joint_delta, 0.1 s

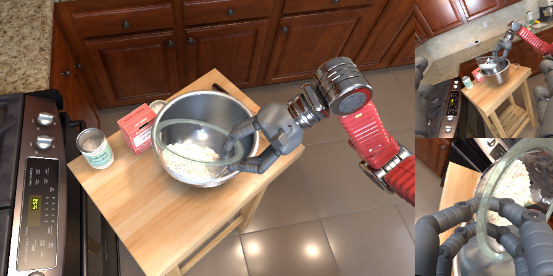R joints -17 35 63 136 -108 97 -140, 327 -509 1175, 74 8 -67, 51 -71 48, 0, tips 18 -8 144, 18 6 146, -18 5 145, -18 -11 147. L joints 50 14 -3 114 -73 88 -130, 408 50 1425, -11 -99 -7, -92 13 -37, 126, tips 18 74 147, 18 -74 147, -18 -74 147, -18 74 147. Torso joints 575. Camera 439 -246 1738, -12 -49 -87, -98 20 2

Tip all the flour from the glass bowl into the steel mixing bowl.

R499491502504497492491500t499522487i500460467m500463470r500546464 L500500501501501500500500
